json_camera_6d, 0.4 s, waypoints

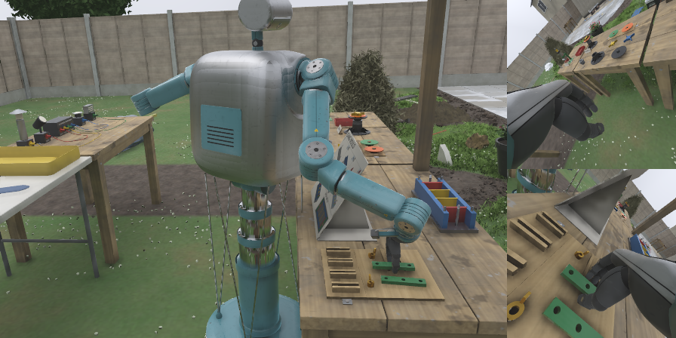R 389 262 1141, 4 95 32, 16 -33 93, 34, tips 15 22 125, 21 71 125, 4 71 126. L -182 -256 1960, 3 95 32, -63 27 -73, 24, tips 15 -27 124, 21 -66 125, 4 -66 125. Base. Camera 655, -4 -95 -32
{"right": {"position": [0.389, 0.262, 1.141], "rotation": [-0.986, -0.011, 0.166, 0.160, -0.326, 0.932], "gripper": 0.034, "thumb": [0.015, 0.022, 0.125], "index": [0.021, 0.071, 0.125], "middle": [0.004, 0.071, 0.126]}, "left": {"position": [-0.182, -0.256, 1.960], "rotation": [0.776, 0.181, -0.604, -0.629, 0.271, -0.728], "gripper": 0.024, "thumb": [0.015, -0.027, 0.124], "index": [0.021, -0.066, 0.125], "middle": [0.004, -0.066, 0.125]}, "base": [0.000, 0.000, 0.000]}

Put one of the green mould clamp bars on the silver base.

{"right": {"position": [0.388, 0.262, 1.141], "rotation": [-0.986, -0.011, 0.166, 0.161, -0.326, 0.932], "gripper": 0.019, "thumb": [0.015, 0.030, 0.125], "index": [0.021, 0.064, 0.126], "middle": [0.004, 0.063, 0.126]}, "left": {"position": [-0.182, -0.256, 1.960], "rotation": [0.776, 0.181, -0.604, -0.629, 0.271, -0.728], "gripper": 0.025, "thumb": [0.015, -0.027, 0.124], "index": [0.021, -0.066, 0.125], "middle": [0.004, -0.066, 0.125]}, "base": [0.000, 0.000, 0.000]}
